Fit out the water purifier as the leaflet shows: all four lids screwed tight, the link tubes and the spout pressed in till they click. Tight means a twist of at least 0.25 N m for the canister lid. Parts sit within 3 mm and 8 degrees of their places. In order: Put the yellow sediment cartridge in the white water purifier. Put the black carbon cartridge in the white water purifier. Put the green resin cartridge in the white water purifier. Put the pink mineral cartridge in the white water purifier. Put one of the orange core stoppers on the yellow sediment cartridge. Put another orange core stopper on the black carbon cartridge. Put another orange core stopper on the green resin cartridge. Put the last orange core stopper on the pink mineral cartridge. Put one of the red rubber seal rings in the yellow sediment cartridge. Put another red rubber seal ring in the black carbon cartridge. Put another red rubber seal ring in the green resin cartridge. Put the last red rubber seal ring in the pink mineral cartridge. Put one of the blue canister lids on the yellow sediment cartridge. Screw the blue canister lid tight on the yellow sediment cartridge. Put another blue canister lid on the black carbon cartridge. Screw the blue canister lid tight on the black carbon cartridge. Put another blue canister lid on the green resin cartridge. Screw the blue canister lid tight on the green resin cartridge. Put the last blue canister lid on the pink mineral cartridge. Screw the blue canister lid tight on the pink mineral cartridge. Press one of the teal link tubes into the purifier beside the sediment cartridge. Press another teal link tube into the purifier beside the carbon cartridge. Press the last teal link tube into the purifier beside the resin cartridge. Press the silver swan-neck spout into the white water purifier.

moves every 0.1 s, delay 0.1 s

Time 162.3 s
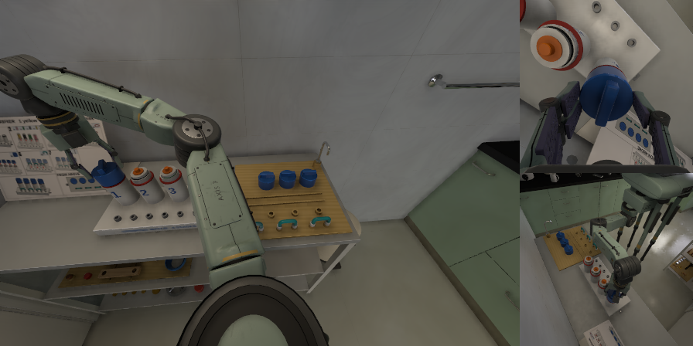C545 R376591347500600500424500435065e461556330 E495545

R500501500500555500500e501496499
R500501500500555500500
R500501500500554500500e502493498
R500501500500554500500
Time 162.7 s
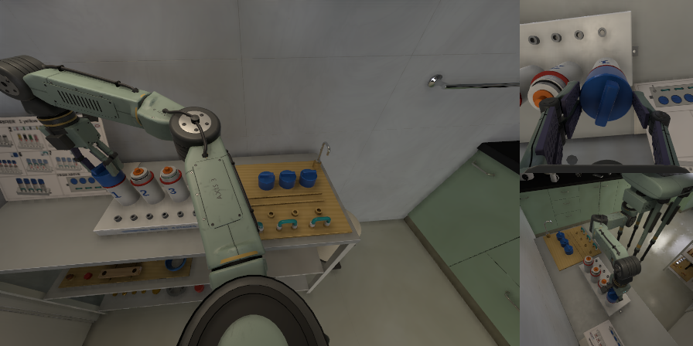C545 R376591347500600500401500513065e462553329 E495545

R500501500500555500500
R500501500500555500500e502493498
R500501500500555500500
R500501500500554500500
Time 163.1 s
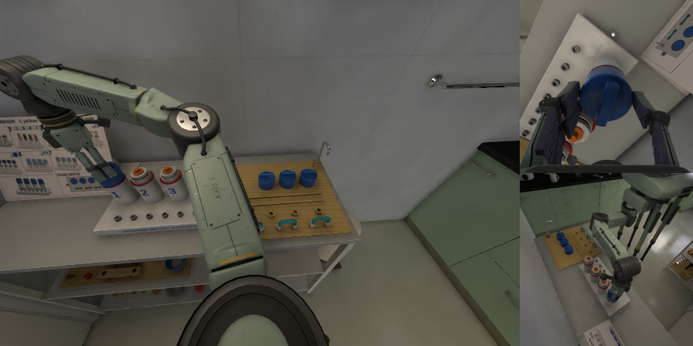C545 R376591347500600500435500576066e462550328 E495545

R500501500500554500500
R500501500500555500500
R500501500500554500500
R500501500500554500500e501494498
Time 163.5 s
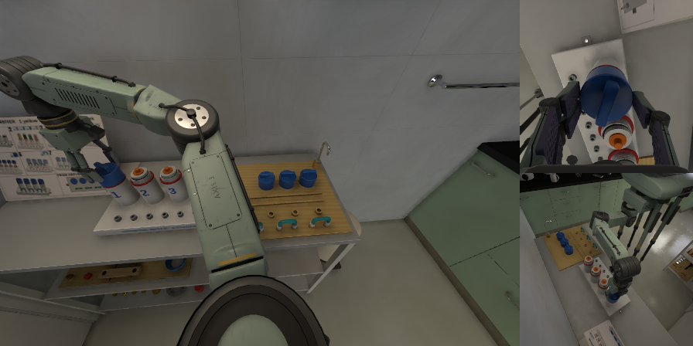C545 R376591347500600500512500599065e462549328 E495545

R500501500500554500500
R500501500500555500500e501492497
R500501500500554500500
R500501500500554500500e500491496
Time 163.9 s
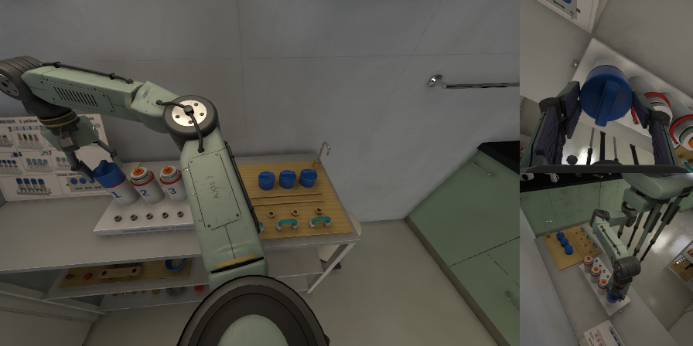C545 R376591347500600500588500548065e463546327 E495545

R500501500500555500500
R500501500500554500500
R500501500500555500500e500505503
R500501500500555500500
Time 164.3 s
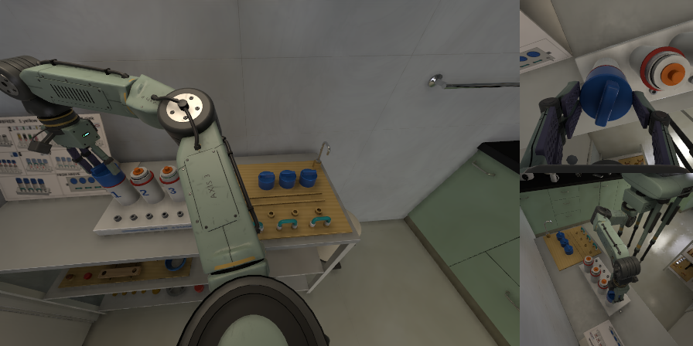C545 R376591347500600500595500469065e463543326 E495545

R500501500500553500500
R500501500500541500500
R500500500500526500500
R500500500500518500500
